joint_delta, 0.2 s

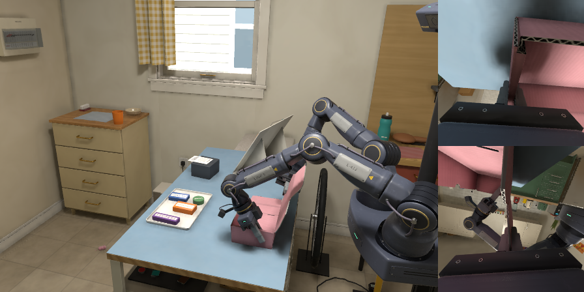R joints 49 56 17 105 48 70 6, 403 -155 129, 14 99 0, -95 14 -29, 3. L joints -32 84 -47 54 30 91 -6, 494 54 40, -52 8 -85, -14 -99 0, 10. Torso joints 565. Base. Camera 497 1125 776, 14 -93 -34, -99 -15 1

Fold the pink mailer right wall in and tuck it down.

R499503497496499499507497 L496530496486490491516499 T498 B500500500
